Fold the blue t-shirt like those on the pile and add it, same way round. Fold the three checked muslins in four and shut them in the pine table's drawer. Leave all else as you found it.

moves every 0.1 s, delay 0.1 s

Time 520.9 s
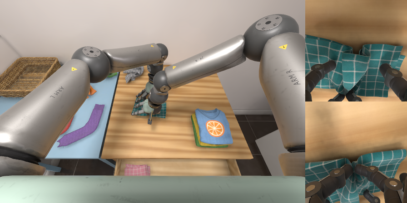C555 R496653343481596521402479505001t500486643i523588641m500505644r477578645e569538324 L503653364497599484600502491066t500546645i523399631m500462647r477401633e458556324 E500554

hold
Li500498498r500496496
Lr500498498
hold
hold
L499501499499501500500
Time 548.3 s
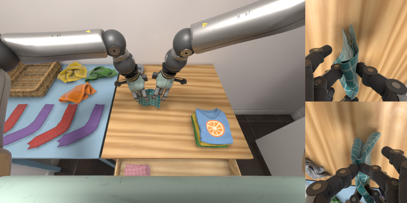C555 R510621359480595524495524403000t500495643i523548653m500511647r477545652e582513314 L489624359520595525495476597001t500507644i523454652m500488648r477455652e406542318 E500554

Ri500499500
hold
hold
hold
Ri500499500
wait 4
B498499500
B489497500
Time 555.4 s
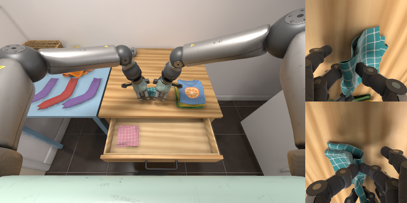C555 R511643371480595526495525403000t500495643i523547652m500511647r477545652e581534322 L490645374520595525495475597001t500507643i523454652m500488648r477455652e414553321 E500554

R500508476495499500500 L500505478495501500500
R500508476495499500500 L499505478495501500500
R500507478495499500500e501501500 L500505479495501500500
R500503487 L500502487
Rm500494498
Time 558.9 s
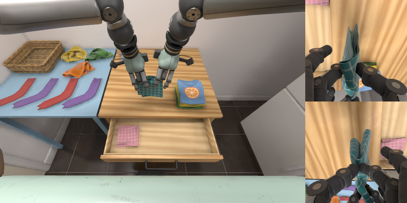C555 R511597358479597514497514401000t500495643i523547652m500511647r477545652e588508310 L490600358521597514497486599001t500507643i523454652m500488648r477455652e410523315 E500554

hold
L500499499 B501500500
B506502500
B515505500
B524507500
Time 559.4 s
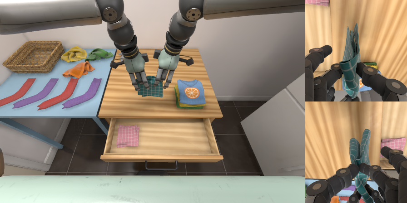C555 R511597358479597514497514401000t500495643i523547652m500511647r477545652e588508310 L490600359521597514497486599001t500507643i523454652m500488648r477455652e410523316 E500554

B532509501
B539512501
B545513500
B548514500
R500498498 B548515501
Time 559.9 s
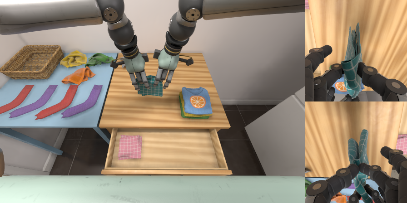C555 R511597359479597514497514401000t500495643i523547652m500511647r477545652e588508310 L490601359521597514497486599001t500507643i523454652m500488648r477455652e410523316 E500554

B548515501
B547514501
B543513501
B537511500
B531509500
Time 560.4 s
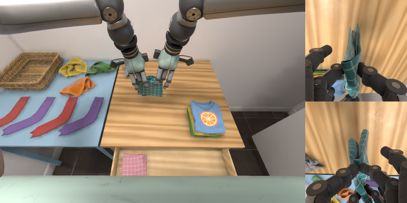C555 R511597358479597514497514401000t500495643i523547652m500511647r477545652e588507309 L490601358521597514497486599001t500507643i523454652m500488648r477455652e410523314 E500554

B523506500
B514504500
hold
hold
hold
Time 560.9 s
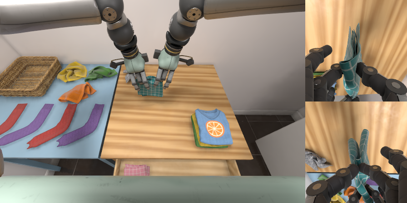C555 R511597357479597514497514401000t500495643i523547652m500511647r477545652e588507308 L490601357521597514497487599001t500507643i523454652m500488648r477455652e410523314 E500554

hold
hold
hold
hold
hold
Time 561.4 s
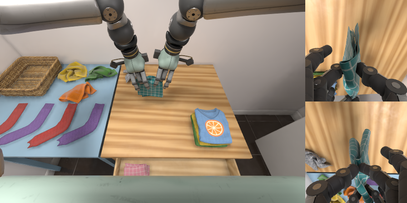C555 R511597358479597514497514401000t500495643i523547652m500511647r477545652e588508309 L490601358521597514497486599001t500507643i523454652m500488648r477455652e410523315 E500554

Rt500498500i500506499m500498499r500507499
Rt500489503i500548483m500502499r500550483
Rt500483503m500506499
Rt500483502m500510500
R500500499t500487500i500515490m500511500r500516490 L500500499
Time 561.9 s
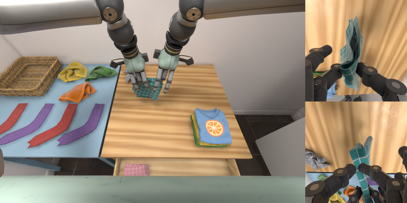C555 R511597358479597514497514401007t500488644i523582643m500512646r477581643e588508310 L490600358521597514497486599001t500507643i523454652m500488648r477455652e410523315 E500554

Rt500492500i500510492m500509500r500510493 Lm500506498
Ri500509493r500508494
Rr500506495
Rm500501500
hold
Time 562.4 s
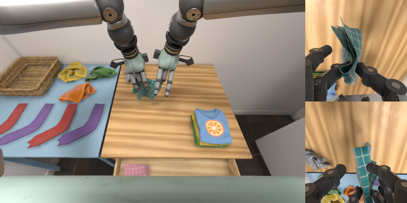C555 R511597358479597514497514401031t500475645i523601631m500524646r477600631e588508310 L490601358521597514497486599001t500507643i523454652m500488648r477455652e410523315 E500554

hold
hold
hold
R504499499
R510499498
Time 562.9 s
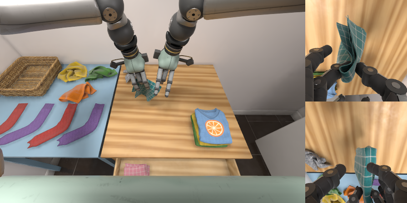C555 R511597358479597514497514401031t500475645i523603629m500524646r477602629e588508310 L490601358521597514497486599001t500507643i523454652m500488648r477455652e410523315 E500554

R513499498
R514499498
R514499498
R514498498
R514498499
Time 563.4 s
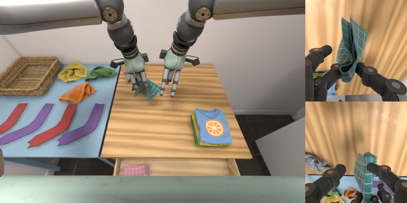C555 R517597358479597514497514401031t500475645i523603629m500524646r477602629e593508308 L490601358521597514497486599001t500507643i523454652m500488648r477455652e410523315 E500554

R514499499
R510499498
hold
R501499499
hold
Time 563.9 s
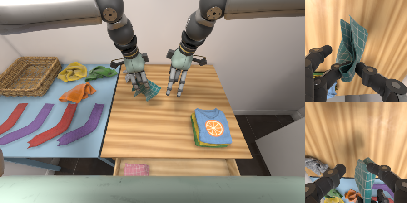C555 R523597358479597514497514401031t500475645i523603629m500524646r477602629e598508305 L490601358521597514497486599001t500507643i523454652m500488648r477455652e410523315 E500554

hold
hold
hold
hold
hold
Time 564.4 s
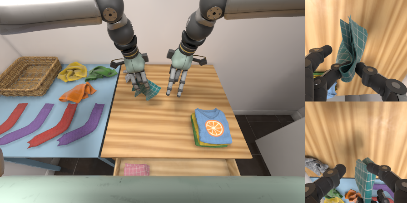C555 R523597358479597514497514401031t500475645i523603629m500524646r477602629e598508305 L490601358521597514497486599001t500507643i523454652m500488648r477455652e410523315 E500554

hold
R503498498498501504500 L500496501498493500500e507494501
R507496497496501509500 L501493503495486500500e512487500
R509496497495501511500 L502492503494484501500e514484499
R509496496495501511500 L501493503495485501500e513486499
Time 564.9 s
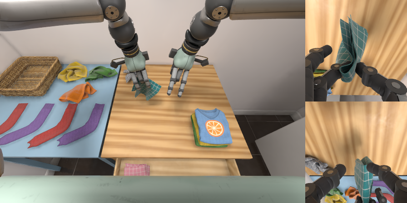C555 R525596357473596511495510401031t500475645i523603629m500524646r477602629e603511304 L491599359520597513486490599001t500507643i523454652m500488648r477455652e413520315 E500554

R508496496496501511500 L500492504495484501500e513491501
R507496496496502510500 L500493503495484501500e514491501
R506497497497502509500 L500494502496484500500e514490500
R505498497498502509500 L499494502497484501500e510493500
R503499496500502508500 L499494502498484501500e508497501
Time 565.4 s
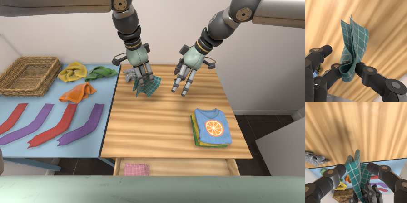C555 R528594356455589505491501400031t500475645i523603629m500524646r477602629e614518299 L491596361515599508457499590001t500507643i523454652m500488648r477455652e419513314 E500554

R502499497501503507500 L500494501499484501500e508495500
R501499497501503507500 L499495500500483501500e509491498
R502499497501503507500 L499495501500483501500e509492498
R502499496501503507500 L500495501499484501500e511493499
R502499497501503507500 L500494501499484501500e512492498
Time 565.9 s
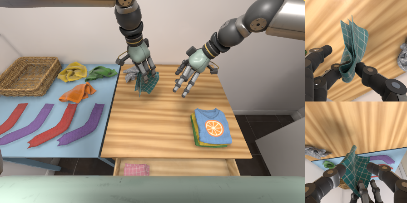C555 R530594355443582508486500401031t500475645i523603629m500524646r477602629e623524293 L491593363510599510431500573001t500507643i523454652m500488648r477455652e422509314 E500554

R502500497501502506500 L500494501499483501500e510494499
R501500497501502506500 L499496501499483501500e509498501
R501499498501503506500 L499495501499484500500e509496500
R501500497501503506500 L498495501499484500500e510493498
R501499497502502506500 L499495500500483501500e510495499
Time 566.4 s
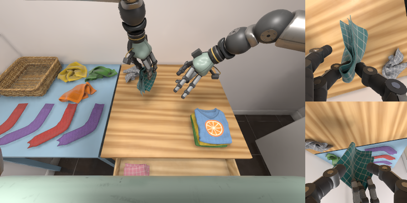C555 R531594354434574513481500402031t500475645i523603629m500524646r477602629e629530288 L491591364506599510412501547001t500507643i523454652m500488648r477455652e427506313 E500554

R501499497502502506500 L499496500499483501500e509499501
R501499497501502506500 L499495501499484500500e510497500
R501499497501502506500 L499496501499484500500e511495498
R501499497501503505500 L499496500499484500500e511496499
R501500497501503505500 L499496501499485500500e510497499
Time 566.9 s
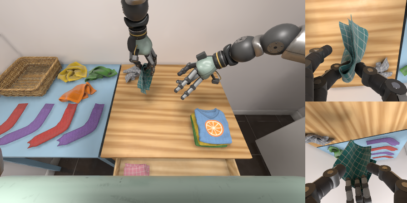C555 R532594353427566517477500403031t500475645i523603629m500524646r477602629e634535282 L491589365502600509401500517001t500506643i523454652m500488648r477455652e432503312 E500554

R500499498 L499496500500490500500
R500499499501500501500
hold
hold
hold
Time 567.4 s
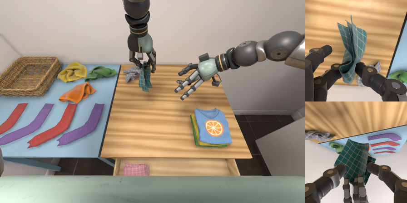C555 R532594353424562520474500403031t500475645i523603629m500524646r477602629e636537279 L491588366500600509400500502001t500506643i523454652m500488648r477455652e434501311 E500554

hold
R498499498 L499500499
L498500499
hold
L498499499
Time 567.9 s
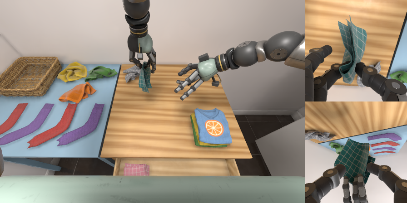C555 R532594353424562520474500403031t500475645i523603629m500524646r477602629e636537279 L490588366500600509400500502001t500506643i523454652m500488648r477455652e434502311 E500554

hold
R499500499
R499500499500500501500 L499499499500498500500
R500499498501501503500 L499497500499492500500
R501499497501502505500 L499496500499486500500
